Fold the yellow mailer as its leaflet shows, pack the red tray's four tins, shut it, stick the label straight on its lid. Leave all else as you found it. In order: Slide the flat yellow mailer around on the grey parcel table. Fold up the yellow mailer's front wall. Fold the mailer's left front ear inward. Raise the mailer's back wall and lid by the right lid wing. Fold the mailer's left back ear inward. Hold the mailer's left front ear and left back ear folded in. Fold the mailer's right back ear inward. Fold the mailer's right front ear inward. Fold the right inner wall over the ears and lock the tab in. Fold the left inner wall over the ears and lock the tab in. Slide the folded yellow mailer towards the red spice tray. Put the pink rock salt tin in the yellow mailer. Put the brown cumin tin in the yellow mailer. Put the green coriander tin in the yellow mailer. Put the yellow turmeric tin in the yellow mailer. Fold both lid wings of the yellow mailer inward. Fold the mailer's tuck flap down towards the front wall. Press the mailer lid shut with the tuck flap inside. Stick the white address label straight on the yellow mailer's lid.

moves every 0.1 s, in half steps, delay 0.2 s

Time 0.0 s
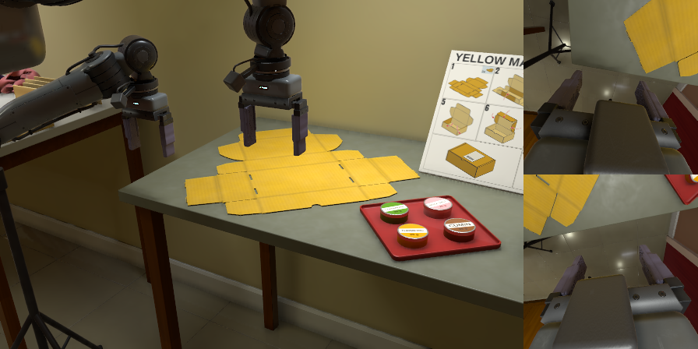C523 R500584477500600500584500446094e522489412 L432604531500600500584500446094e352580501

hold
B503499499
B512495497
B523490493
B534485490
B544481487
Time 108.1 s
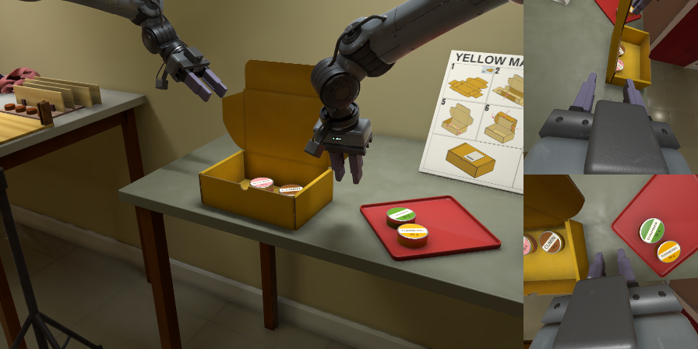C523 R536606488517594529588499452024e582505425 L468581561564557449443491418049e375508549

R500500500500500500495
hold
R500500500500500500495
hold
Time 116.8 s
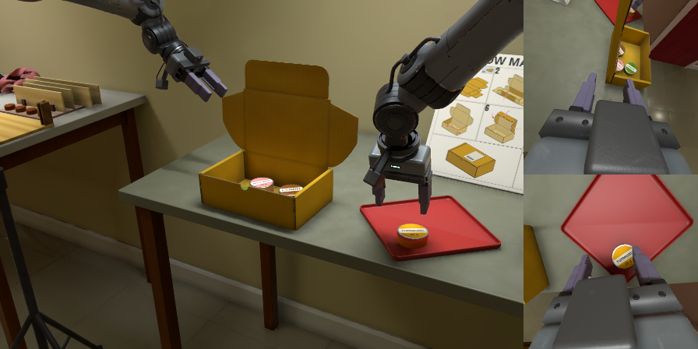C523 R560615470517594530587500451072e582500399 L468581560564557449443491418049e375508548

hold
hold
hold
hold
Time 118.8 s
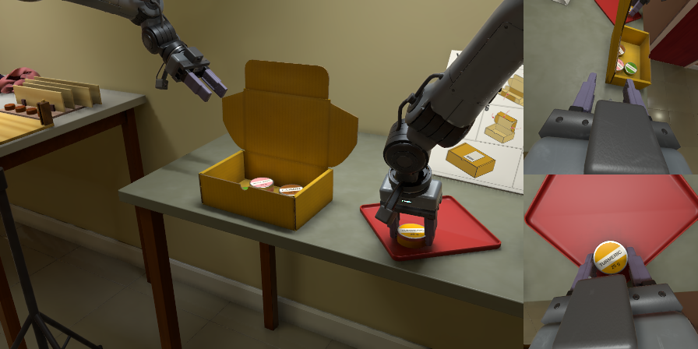C523 R562627466517594530587500451054e580504399 L468581561564557449443491418049e375508549

hold
R495458509
R489422521
R476428545
R456452567e505510536
R437464573e499528554
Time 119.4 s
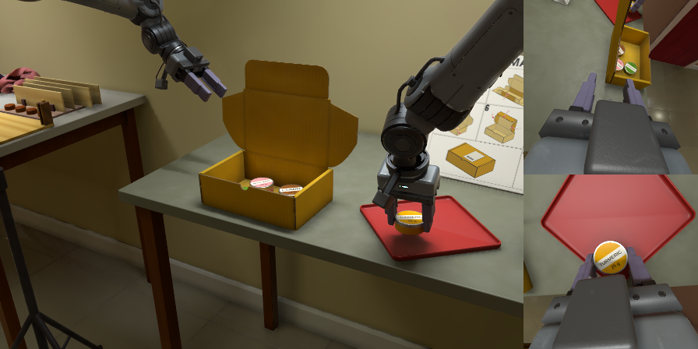C523 R561618468517594530587500451054e582500397 L468581561564557449443491418049e374508549

R426470564
R417474549
R412476543
R408482541
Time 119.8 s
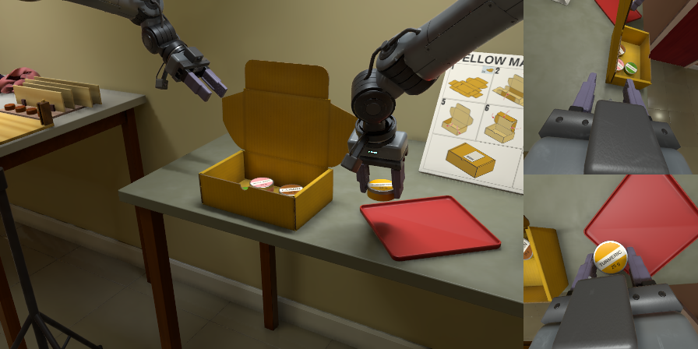C523 R548609482517594530587500451054e581505407 L468581561564557449443491418049e375508549

R408486541e462558566
R407492542e452562569
R407498542e439568567
R406500541e427570562
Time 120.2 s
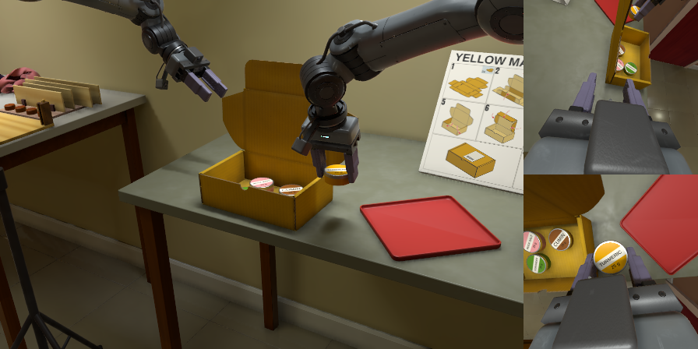C523 R528605491517594530587500451054e575517420 L468581561564557449443491418049e375508549

R411506540e422562556
R427530532e445534551
R447560523e474506551
R473582512e496486548
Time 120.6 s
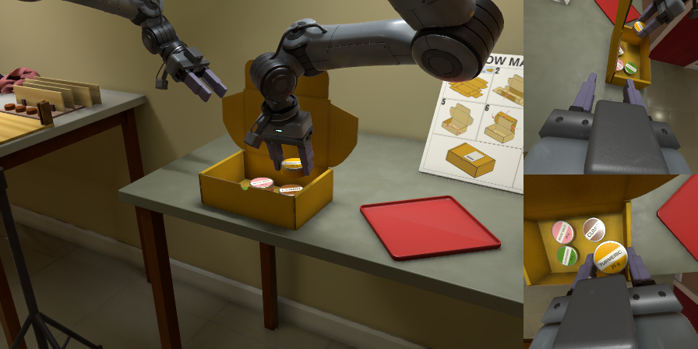C523 R508605501517594530587500451054e560532433 L468581561564557449443491418049e375508549

R493590502e503482542
R504572501
R506544499502500501512
R504520498
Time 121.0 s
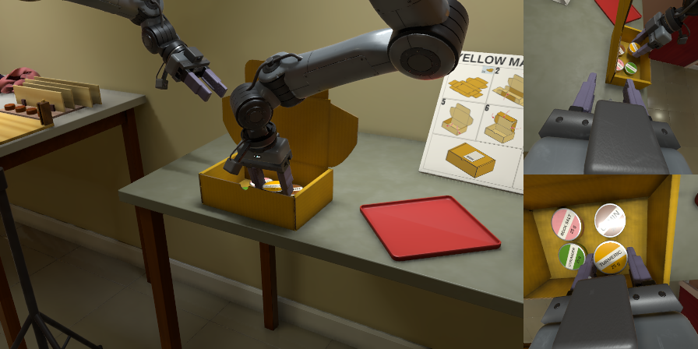C523 R500619504517594529587499451054e556531444 L468581561564557449443491418049e375508549

hold
hold
hold
hold
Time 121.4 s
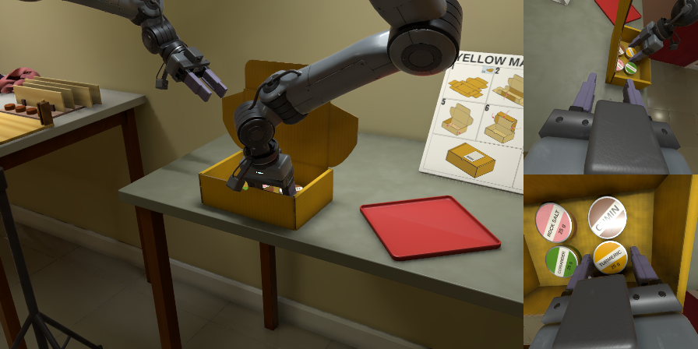C523 R501627504517594530587500451066e556531446 L468581561564557449443491418049e375508548

R500456500
R500412500e508506466
R511400496e501514456
R526410489e496520449
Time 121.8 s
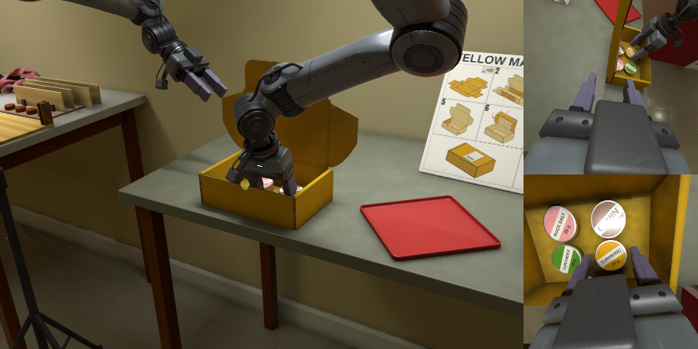C523 R501620504517594530587500451066e556531444 L468581561564557449443491418049e375508549

R557444475e525492448
R585482462498500499500e563456447
R600498456e580434445
R594502459500498500500e576428440
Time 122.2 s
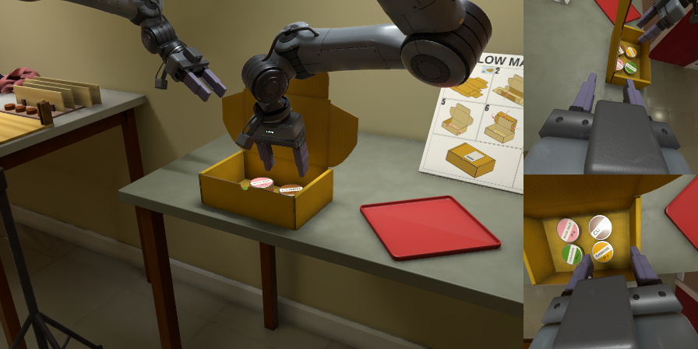C523 R509605500516594530587500451066e559532434 L468581561564557449443491418049e374508549

R577496466506486502500e569420437
R559488475512476504497
R540482488514470505500
R522480497515468507500
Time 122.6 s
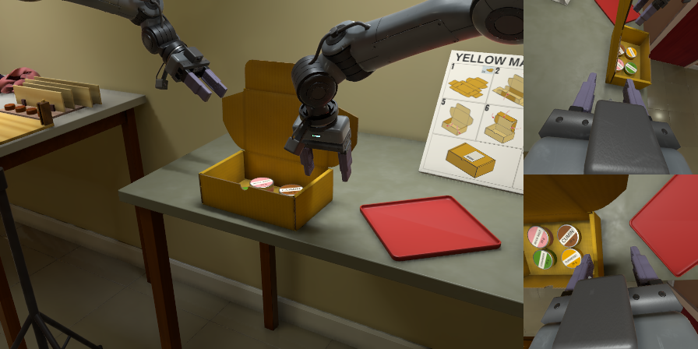C523 R528604491514593533591502458066e576516421 L468581561564557449443491418049e375508548

R513480503516468505500
R512480501515466504500
R509480502515466504497
R508480503516468505496
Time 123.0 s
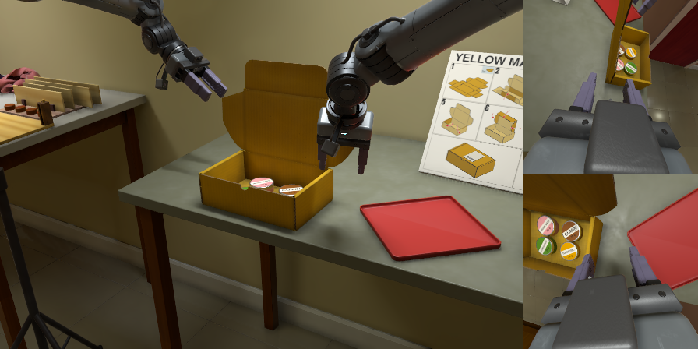C523 R533600491501589545598509481063e582504409 L468581561564557449443491418049e374508549

R509480502516468505500
R510480503516468505500
R510480503516468505500
R509480502514468505497
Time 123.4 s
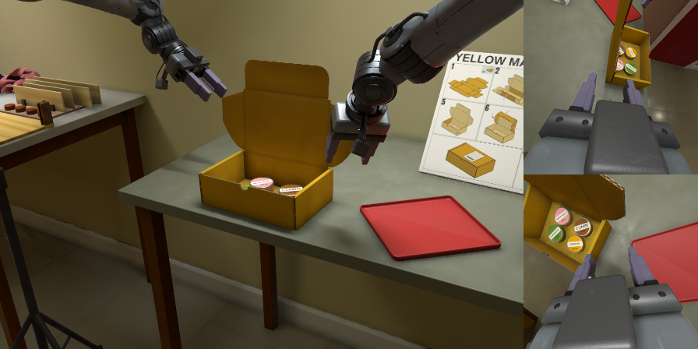C523 R535596491485583554599513508059e584497402 L468581561564557449443491418049e374508549

R509480502514468505500
R509482502515466504500
R512482501515468504500
R509480502514468505497
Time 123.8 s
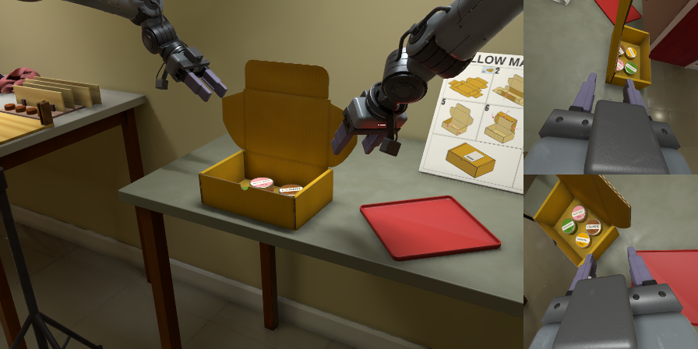C523 R537591492468576557593514534056e585492398 L468581561564557449443491418049e374508548

R509480502514468505500
R509482502514468505500
R509480505516468505500e505494516
R511480506516468505497
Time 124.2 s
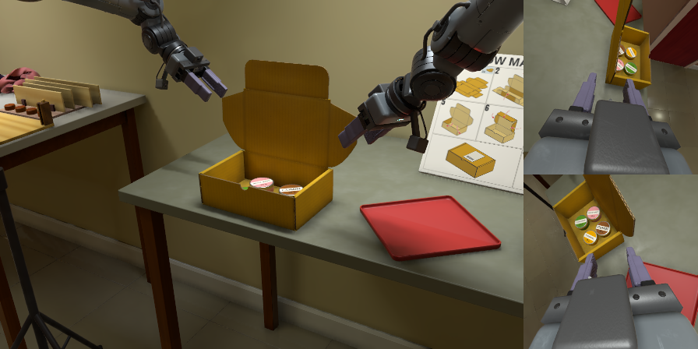C523 R539587492451568555581512557053e586489398 L468581561564557449443491418049e374508549

R514482511514466505500
R517482521512468504500
R529484548510476503500
R538490565506486502500
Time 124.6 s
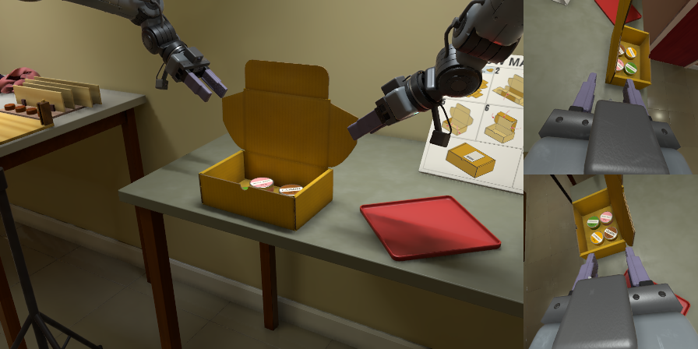C523 R542583494436560547564507577050e587489402 L468581560564557449443491418049e375508548

R526496548
R508500516500498500500
hold
hold
